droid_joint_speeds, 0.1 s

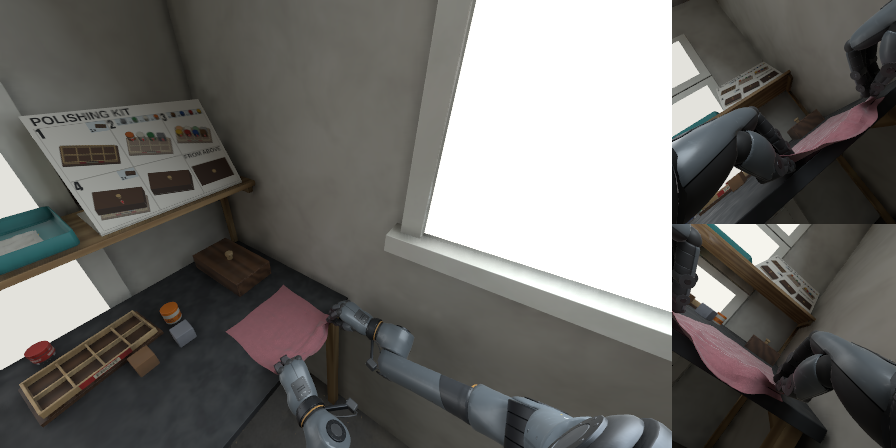R joints 8 37 -35 68 12 30 25, 615 -249 28, 65 38 -66, 57 33 75, 0, tips 16 43 123, 24 50 125, 6 48 125, -13 48 121. L joints 34 1 -93 53 -47 -86 125, 528 -84 28, 74 14 -66, -65 -12 -75, 0, tips 17 -35 124, 24 -51 125, 6 -48 125, -13 -47 121. Torso joints 723. Base. Head -25 32. Camera 131 -38 720, 77 -36 -53, -42 -91 0

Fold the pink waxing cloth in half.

[-0.02, 0.05, 0.01, 0.08, -0.01, -0.05, 0.05, 1.00, 0.000, 0.000, 0.000, 0.000, 0.000, 0.000, 0.000, 0.000, 0.000, 0.000, 0.000, 0.000, 0.00, 0.02, 0.04, 0.08, 0.02, -0.02, -0.07, 1.00, 0.000, 0.000, 0.000, 0.000, 0.000, 0.000, 0.000, 0.000, 0.000, 0.000, 0.000, 0.000, -0.001, 0.000, 0.000, 0.00, 0.00, 0.00]
